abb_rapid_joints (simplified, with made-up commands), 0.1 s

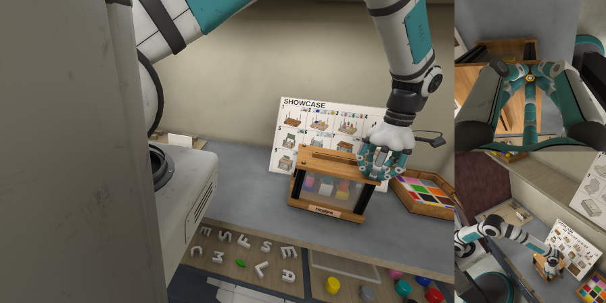R joints 50 47 80 0 53 -169, 465 -485 180, 0 0 -100, -48 88 0, 19, tips 0 -18 146, 16 -6 146, 10 14 146, -10 14 146, -17 -6 147. Torso joints 824. Base. Camera -133 -192 486, 86 20 -46, 25 -97 6
MoveAbsJ [50.2,46.6,80.5,-0.1,52.7,-168.9], v10, fine, tool0;
g_MoveTo 19.0;
Set_thumb [0.0,-17.8,146.2];
Set_index [16.4,-5.7,146.2];
Set_middle [10.3,14.1,146.5];
Set_ring [-10.2,14.0,146.3];
Set_little [-17.0,-5.8,146.8];
Set_torso [824.1];
Set_base [0.0,0.0,0.0];

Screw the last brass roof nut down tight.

MoveAbsJ [50.2,46.7,80.3,-0.1,52.7,-168.3], v10, fine, tool0;
g_MoveTo 19.5;
Set_thumb [0.0,-17.1,146.2];
Set_index [16.1,-5.5,146.2];
Set_middle [10.3,14.2,146.4];
Set_ring [-10.1,13.8,146.2];
Set_little [-16.1,-5.4,146.9];
